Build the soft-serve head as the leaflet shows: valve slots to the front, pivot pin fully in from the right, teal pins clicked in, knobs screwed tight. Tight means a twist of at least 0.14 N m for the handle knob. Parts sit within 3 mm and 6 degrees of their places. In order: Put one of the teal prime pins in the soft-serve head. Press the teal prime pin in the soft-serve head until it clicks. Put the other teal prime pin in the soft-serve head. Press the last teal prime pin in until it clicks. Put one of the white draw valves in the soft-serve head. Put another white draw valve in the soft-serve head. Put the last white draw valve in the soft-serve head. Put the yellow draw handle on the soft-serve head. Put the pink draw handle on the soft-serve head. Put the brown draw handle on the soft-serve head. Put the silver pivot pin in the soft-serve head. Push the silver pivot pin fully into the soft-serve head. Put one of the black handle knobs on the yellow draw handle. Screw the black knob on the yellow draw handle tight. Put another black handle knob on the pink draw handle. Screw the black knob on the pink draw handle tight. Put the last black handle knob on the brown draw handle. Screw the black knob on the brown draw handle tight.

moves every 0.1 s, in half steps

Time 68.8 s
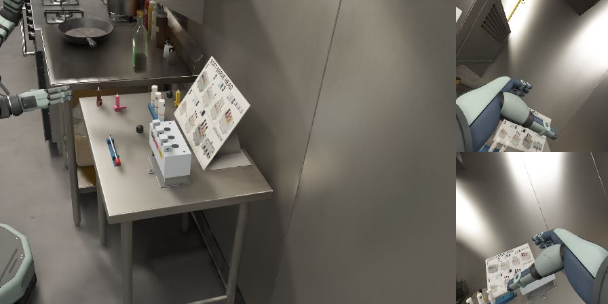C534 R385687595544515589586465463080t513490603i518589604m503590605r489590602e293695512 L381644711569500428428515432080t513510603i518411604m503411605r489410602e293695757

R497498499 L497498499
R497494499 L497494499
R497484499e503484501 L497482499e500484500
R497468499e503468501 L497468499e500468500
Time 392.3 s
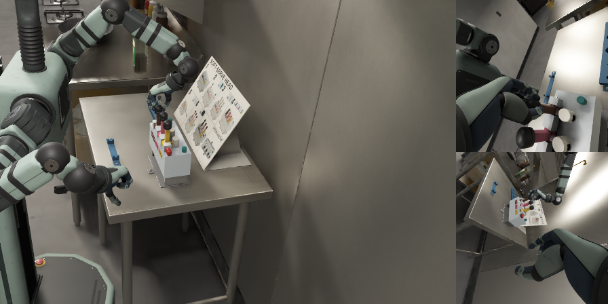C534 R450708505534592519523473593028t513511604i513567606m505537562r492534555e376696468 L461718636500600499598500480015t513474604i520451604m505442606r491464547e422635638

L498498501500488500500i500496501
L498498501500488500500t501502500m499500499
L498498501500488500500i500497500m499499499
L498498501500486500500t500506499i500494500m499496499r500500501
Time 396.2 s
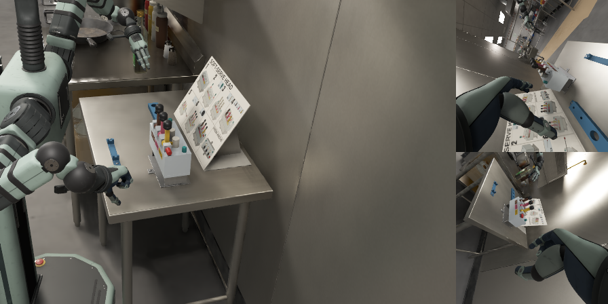C534 R450708505534592519523473593028t513511604i513567606m505537562r492534555e376695468 L437708697536592485466528590080t513510603i520411604m505410605r491466555e382630693

hold
hold
hold
hold
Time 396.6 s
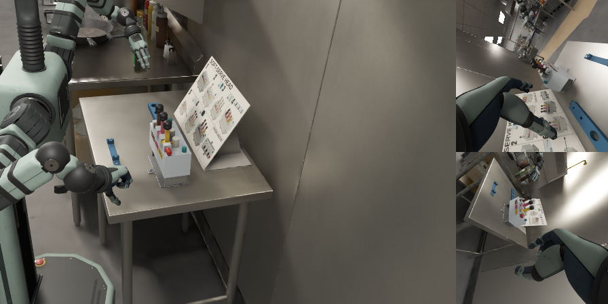C534 R450708505534592519523473593028t513511604i513567606m505537562r492534555e376695468 L437708697536592485466528590080t513510603i520411604m505410605r491466555e382630693

hold
hold
hold
hold
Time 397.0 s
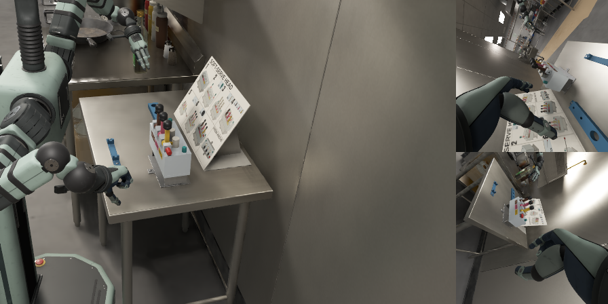C534 R450708505534592519523473593028t513511604i513567606m505537562r492534555e376695468 L437708697536592485466528590080t513510603i520411604m505410605r491466555e382630693

done
